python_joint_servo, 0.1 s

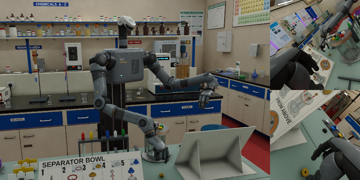R joints 17 13 -26 73 3 -48 27, 621 -160 94, 0 0 -100, 100 9 0, 23, tips 17 19 124, 26 73 125, 6 44 75, -13 40 66. L joints 7 37 15 94 91 -91 -68, 510 341 281, 12 -33 -94, -31 88 -35, 33, tips 17 -22 123, 26 -71 124, 6 -71 124, -13 -40 67. Torso joints 829. Base. Camera 1495 -996 730, -78 59 -20, 61 79 -2
right.servo_j([0.294, 0.227, -0.461, 1.268, 0.060, -0.835, 0.472])
right.gripper.move(0.023)
right.move_thumb(0.017, 0.019, 0.124)
right.move_index(0.026, 0.073, 0.125)
right.move_middle(0.006, 0.044, 0.075)
right.move_ring(-0.013, 0.040, 0.066)
left.servo_j([0.122, 0.647, 0.261, 1.633, 1.587, -1.584, -1.194])
left.gripper.move(0.033)
left.move_thumb(0.017, -0.022, 0.123)
left.move_index(0.026, -0.071, 0.124)
left.move_middle(0.006, -0.071, 0.124)
left.move_ring(-0.013, -0.040, 0.067)
torso.move(0.829)
base.move(0.000, 0.000, 0.000)

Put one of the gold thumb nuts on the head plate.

right.servo_j([0.372, 0.221, -0.514, 1.042, 0.052, -0.688, 0.565])
right.move_index(0.025, 0.073, 0.125)
right.move_ring(-0.013, 0.040, 0.067)
left.servo_j([0.122, 0.647, 0.262, 1.633, 1.588, -1.585, -1.194])
left.move_index(0.025, -0.071, 0.124)
left.move_ring(-0.013, -0.040, 0.066)
